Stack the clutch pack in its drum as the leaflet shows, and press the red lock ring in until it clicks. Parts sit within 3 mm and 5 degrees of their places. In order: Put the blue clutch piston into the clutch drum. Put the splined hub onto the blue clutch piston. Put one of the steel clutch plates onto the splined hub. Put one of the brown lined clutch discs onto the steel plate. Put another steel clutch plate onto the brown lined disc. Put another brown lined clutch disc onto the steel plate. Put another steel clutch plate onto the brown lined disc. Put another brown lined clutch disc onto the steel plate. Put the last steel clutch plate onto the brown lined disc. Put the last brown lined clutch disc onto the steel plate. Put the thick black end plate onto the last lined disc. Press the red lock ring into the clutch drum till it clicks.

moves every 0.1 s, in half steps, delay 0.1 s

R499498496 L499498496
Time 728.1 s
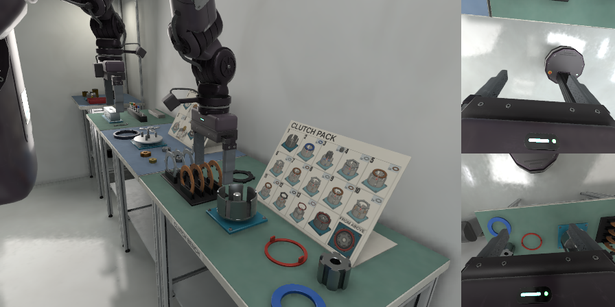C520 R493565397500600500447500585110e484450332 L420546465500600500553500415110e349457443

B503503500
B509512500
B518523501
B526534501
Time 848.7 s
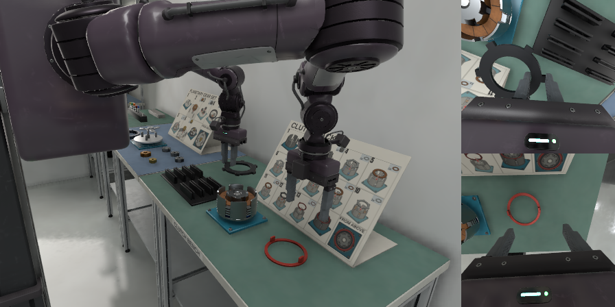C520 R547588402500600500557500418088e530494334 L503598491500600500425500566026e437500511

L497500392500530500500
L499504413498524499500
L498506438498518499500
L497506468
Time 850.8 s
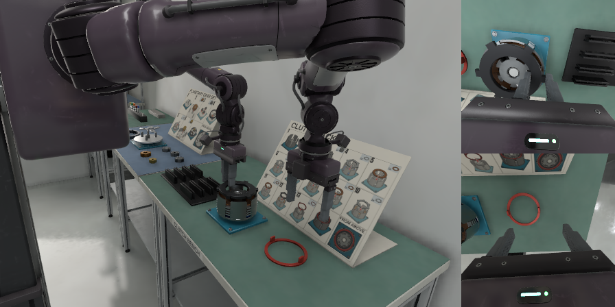C520 R547588402500600500557500418088e530494334 L503603463501600499445501584026e447503504

L498506499
L498500499
hold
hold
L496500501500498500512
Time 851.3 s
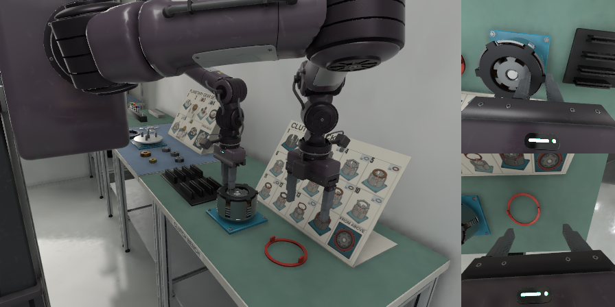C520 R547588402500600500557500418088e530494334 L503605463501600499445501584026e447505504

hold
L498498499499500498500
hold
hold
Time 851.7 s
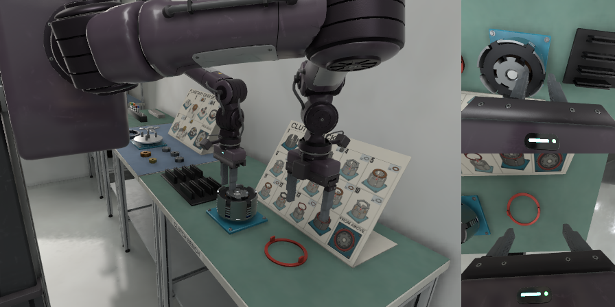C520 R547588402500600500557500418088e530494334 L503605463501600499445501583038e448505503

L496498501
hold
hold
L496490501
L494480502
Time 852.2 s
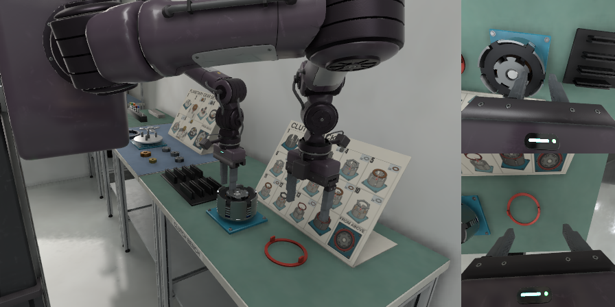C520 R547588402500600500557500418088e530494334 L503605463501600499445502583038e447505504

L488468510
L480460523e478474517
L463460544e459470529
L448464564e441474539
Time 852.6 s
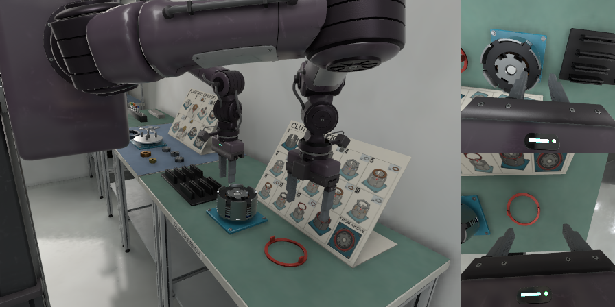C520 R547588402500600500557500418088e530494334 L501598466502600499445502583038e444501506

L436472580501500502500
L426482589
L423486592
L427484591
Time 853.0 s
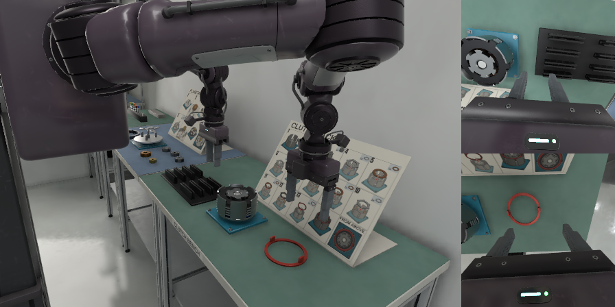C520 R547588402500600500557500418088e530494334 L488592483501600499445501583038e427496516

L432484581501500502500
L443486567e433494512
L460490547e457492504
L477492528
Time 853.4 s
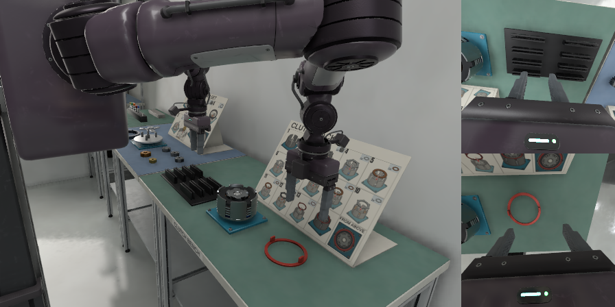C520 R547588402500600500557500418088e530494334 L474589501501600499445501583038e407495522

L489494512
hold
hold
hold
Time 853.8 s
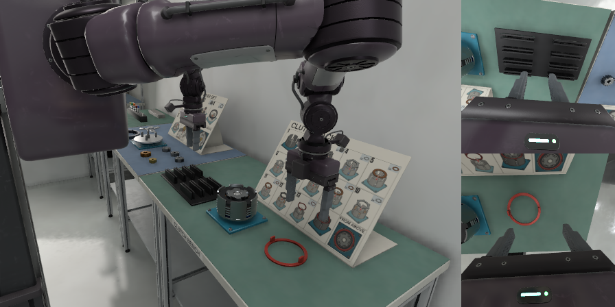C520 R547588402500600500557500418088e530494334 L471588505500600499445501584038e403494522

hold
hold
L499500498
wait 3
R495510504500500500522
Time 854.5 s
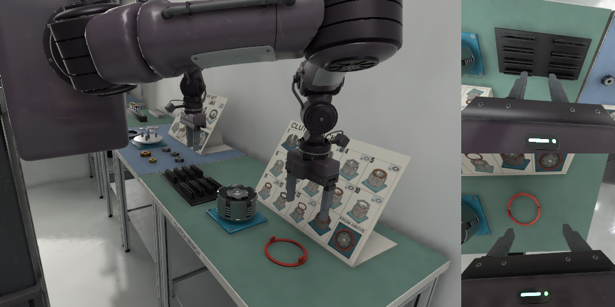C520 R547588402500600500557500418088e530494334 L471588505500600500445500583038e403494522

R490524509
R484546517
R479564527500498500500
R474570531
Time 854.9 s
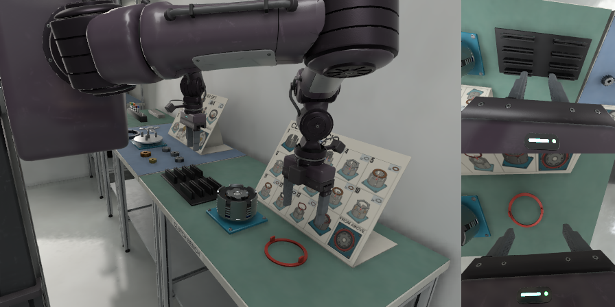C520 R545594404500600500557500418090e531497338 L471588505500600500445500583038e403494522

R476566530
R481548520502498499500
R489530512 L497498497
R495514504
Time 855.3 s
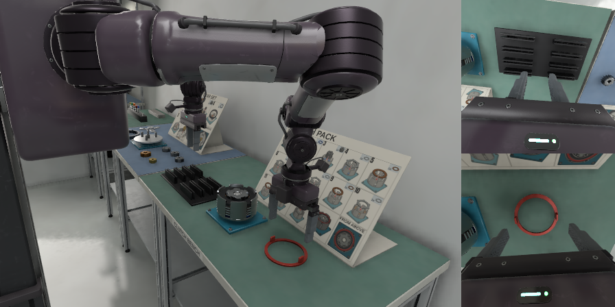C520 R541608411500600500559500419110e533504346 L471588505500600499445500583038e403494522

hold
hold
hold
R498506499
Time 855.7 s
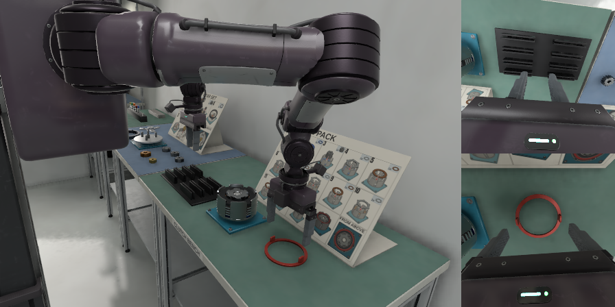C520 R540610412500600500559500419110e533505347 L471588505500600500445500583038e403494522

R499516498
R499530498500498500500
R499540498e501514525
R499542498500498500500e500516521
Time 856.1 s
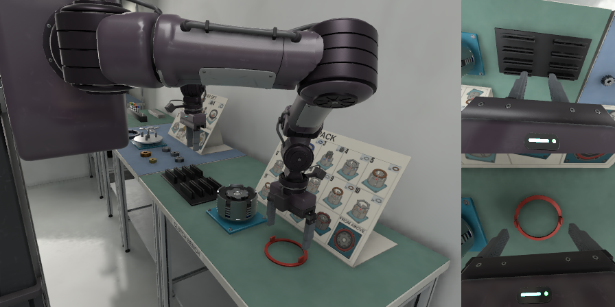C520 R540614412500600500559500419110e533507348 L471588505500600500445500583038e403494522

R500534500
R498524499
R498514499
hold
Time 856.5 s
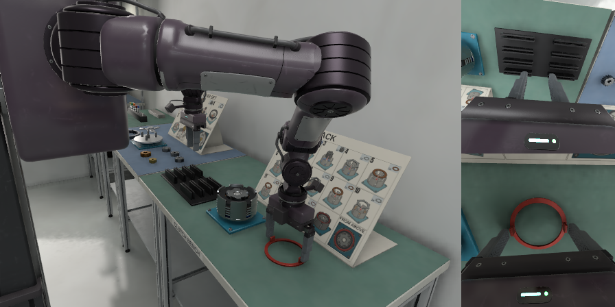C520 R540622412499600500560500420110e533510351 L471588505500600500445500583038e403495522

hold
hold
R499498498499500498460
R499498498499500498460
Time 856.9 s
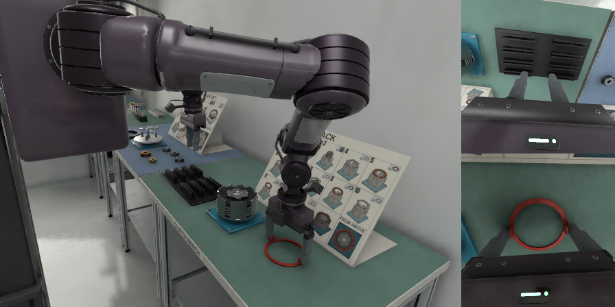C520 R540623412500600500560500420110e533510351 L471588505500600500445500583038e403495522

R498500499500500500460
hold
hold
R499498498500500500490
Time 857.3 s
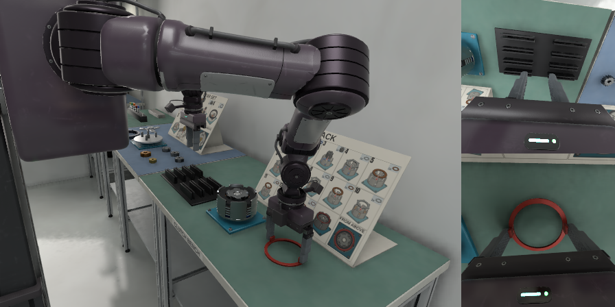C520 R540623412500600500560500420105e533511351 L471588505500600500445500583038e403495522

R499494498500500500490
R498486499500500500490
R493472504
R488452514
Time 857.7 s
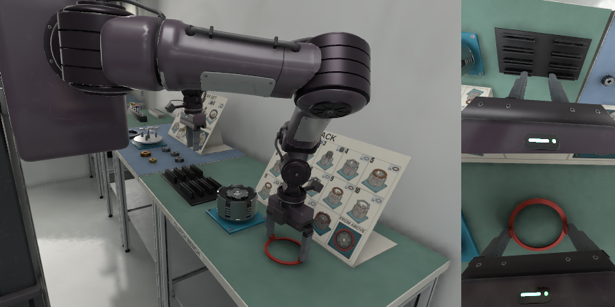C520 R540621412500600500560500420104e533510351 L471588505500600499445500583038e403495522

R477434528500502500500
R465422542500504500500
R455416557500504500500
R449418565500504500500
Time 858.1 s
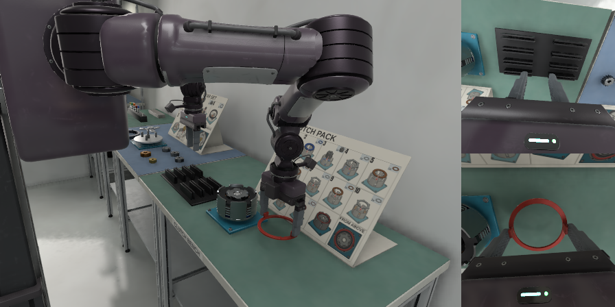C520 R535606420500600500558500419104e533504353 L471588505500600500445500583038e403495522

R443432573500504500500e493468567
R436454580500504500500e485464588
R433478583500504500500e478476594
R433500585500504500500
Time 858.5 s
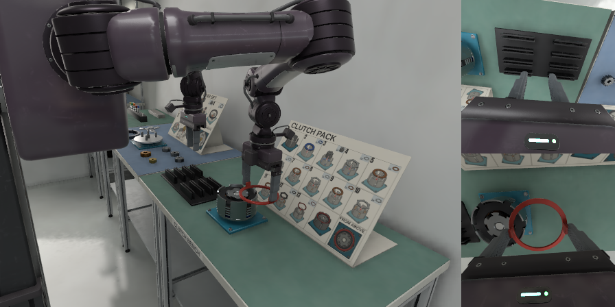C520 R522594437500600500556500417104e532497367 L471588505500600500445500583038e403494522

R443512573
R456516555502502501500
R472514533502502501500
R487510512
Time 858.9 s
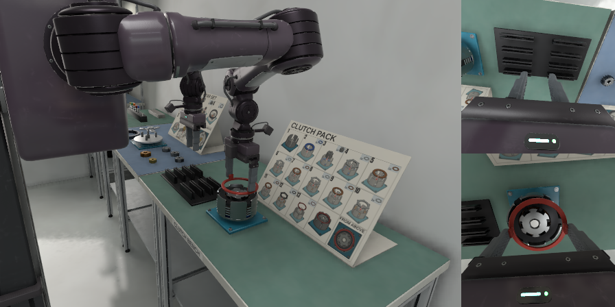C520 R510597453500600500554500416104e526499385 L470588506500600499445501583038e403495522

R496506501
hold
hold
hold
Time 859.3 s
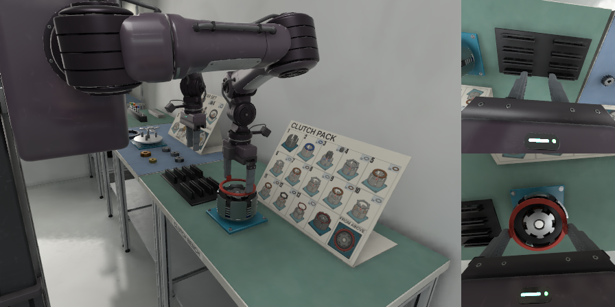C520 R510598454500600500554500416104e525500387 L471588505500600500445500584038e403494522

R497502497
R498508494499500498500
R498514492
R498518494
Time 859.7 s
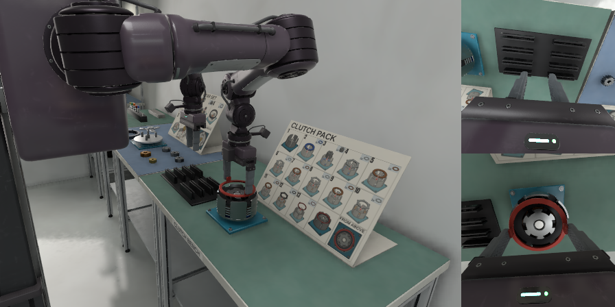C520 R509600454500600500554499416104e525501387 L471588505500600499445501583038e403495522

R498522494500498500500
R501522496
R499520496
R497520497
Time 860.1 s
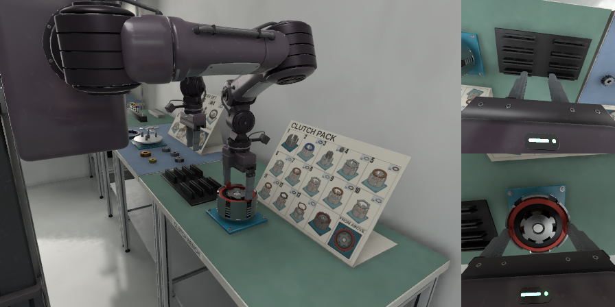C520 R509604453500600500554500416105e525503388 L471588505500600500445500583038e403494522

R497522497
R497524497
hold
R497524497
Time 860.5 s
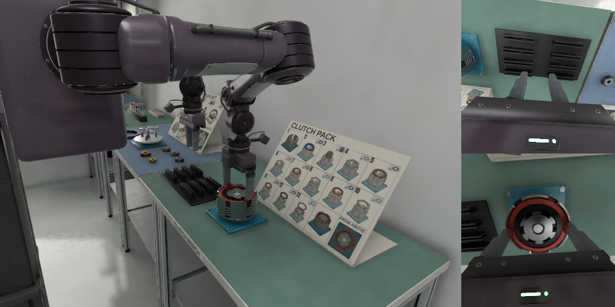C520 R509604453501600500554499416105e524504388 L470588505500600500445500584038e403494522

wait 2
R497520497
R497516497
R497508497
R497500497
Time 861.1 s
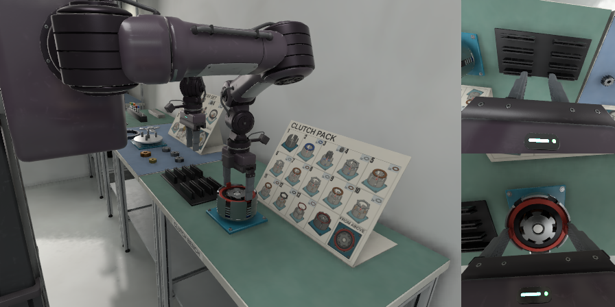C520 R510604453501600500554499416104e524504388 L470588505500600500445500583038e403495522

R497496497
R498492499
hold
R498490499
hold
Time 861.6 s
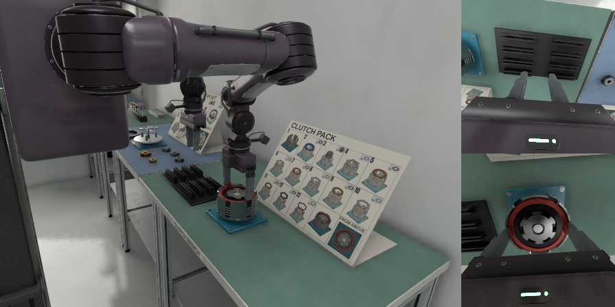C520 R510604453501600499554499416104e525504388 L471588505500600499445501583038e403495522

hold
R498492499500500500510
hold
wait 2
R498498494
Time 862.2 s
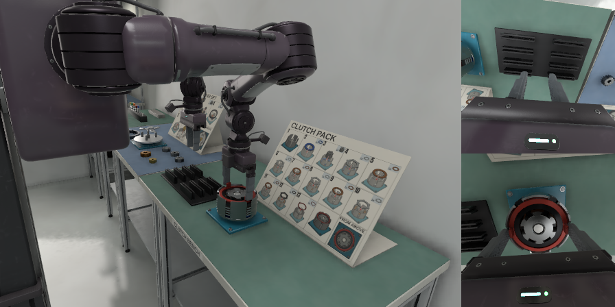C520 R509603454501600500554499416110e524503388 L471588505500600499445501583038e403494522

hold
R500496494
R501488496
R502474491
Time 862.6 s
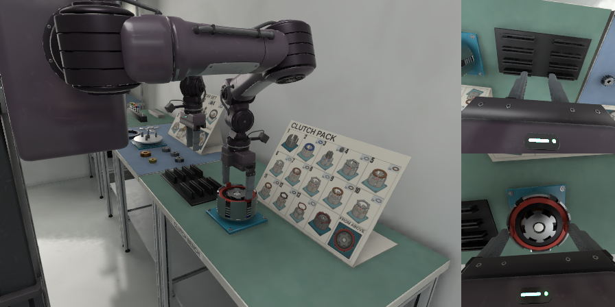C520 R509603453501600499554499416110e524503388 L471588505500600499445501583038e403495522

R504458478
R511440461e514446462
R522428439e516428443
R526426427e516434428
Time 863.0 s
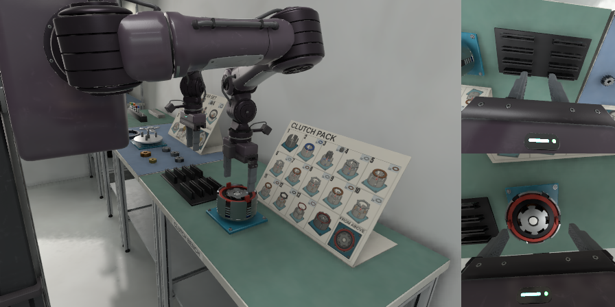C520 R511594449501600499554499416110e527496383 L471588505500600499445501583038e403494522

R526430426e508436429
R521444437e503450439
R513462459e501474460
R506480477e501490481
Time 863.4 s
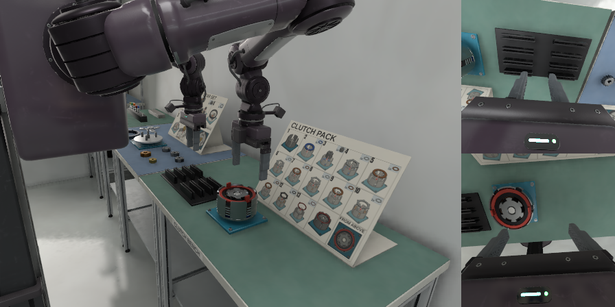C520 R516579434501600500554499416110e529482367 L471588505500600500445500584038e403494522

hold
hold
hold
hold
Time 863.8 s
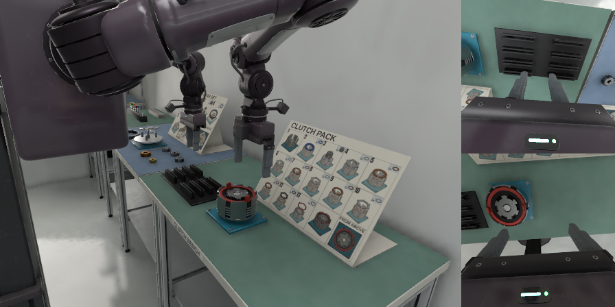C520 R517576432501600499554499416110e529481364 L471588505500600499445501583038e403494522

hold
R501498496
R501498496
R501498496
hold
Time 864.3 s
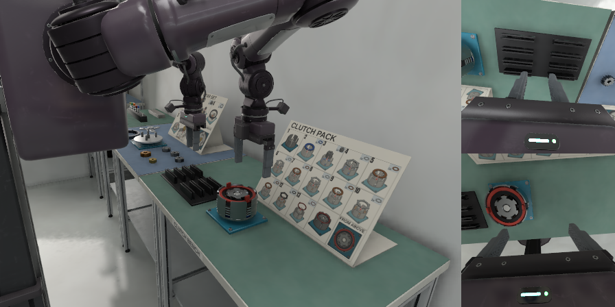C520 R517576431501600499554499416110e529481364 L471588505500600499445501583038e403494522

hold
hold
hold
hold
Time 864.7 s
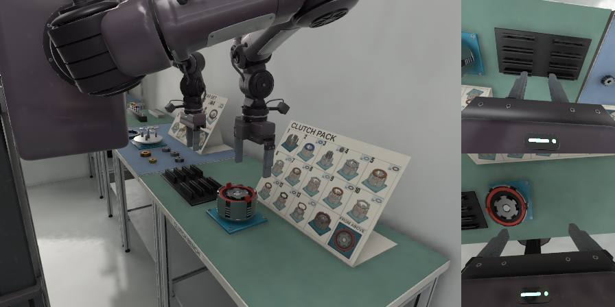C520 R517576431501600499554499416110e529481363 L471588505500600499445501583038e403494522

hold
hold
hold
hold
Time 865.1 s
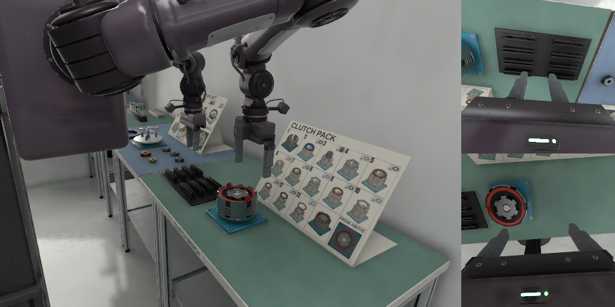C520 R517576431501600499554499416110e529481363 L471588505500600499445501583038e403494522

done
